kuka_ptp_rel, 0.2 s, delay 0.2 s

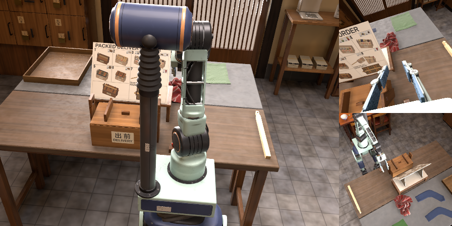R joints -23 4 -16 120 -11 20 18, 566 53 1150, 61 0 -79, -1 -100 0, 48. Torso joints 405. Base. Camera -884 44 1931, 82 3 -58, 7 -100 5

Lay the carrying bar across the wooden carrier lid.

PTP_REL {A1 7.08, A2 0.66, A3 -0.13, A4 -0.97, A5 12.52, A6 1.25, A7 -17.01}
